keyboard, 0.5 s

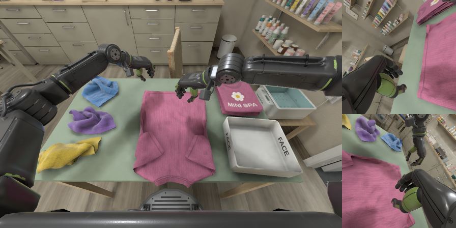R 60 391 391, -5 99 13, -82 -11 56, 26, tips 15 26 124, 21 68 125, 4 68 125, -13 68 122, -28 70 110. L -122 415 565, 6 97 24, -81 18 -56, 26, tips 14 -27 125, 21 -67 126, 4 -67 126, -13 -68 122, -28 -69 109. Base. Head 0 52. Camera 522, 0 79 61, 100 0 0

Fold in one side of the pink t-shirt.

R> a39 f10 s83 k3 q14 l2 z3 thumb 0 -1 0 index 0 1 0 middle 0 2 0 ring 1 2 0 little 0 1 0 L> a9 f5 s16 k1 e15 j5
